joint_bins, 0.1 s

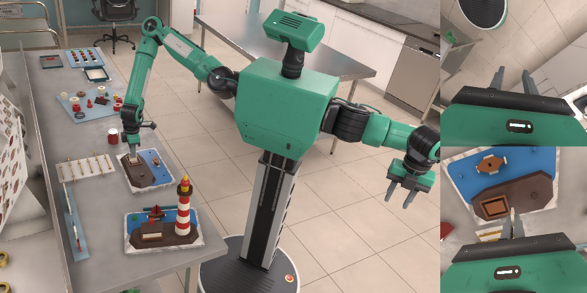R joints 40 111 -86 123 -101 44 -123, 244 -569 112, 1 1 -100, 64 77 1, 5. L joints 106 100 -78 134 -71 111 -143, 306 450 411, 0 -2 -100, 1 100 -2, 40. Torso joints 808. Base. Camera 1270 295 1085, -76 -33 -56, -46 88 10

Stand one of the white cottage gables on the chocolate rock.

126 126 125 126 125 124 127 0 128 128 128 128 128 128 128 93 128 128 128 128
